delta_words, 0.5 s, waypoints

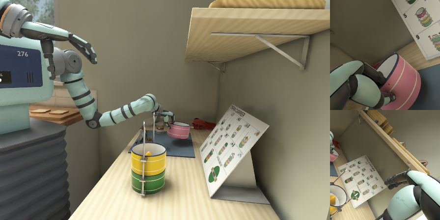R -221 -8 451, 38 91 19, 81 -42 40, 81, tips 13 -10 103, 20 89 104, 5 90 105. L 45 282 990, 23 96 15, -80 28 -54, 0, tips 13 -32 104, 20 -43 105, 5 -42 105. Base. Camera 1259, 1 19 98, 100 -4 0

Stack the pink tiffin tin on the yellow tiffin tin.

R right 0 tipaway 0t500500500i500500500m500500500 L right 10 up 71 near 129 tipnear 2 cw 30 tipright 6t502486495i498507497m499506497 B500500500
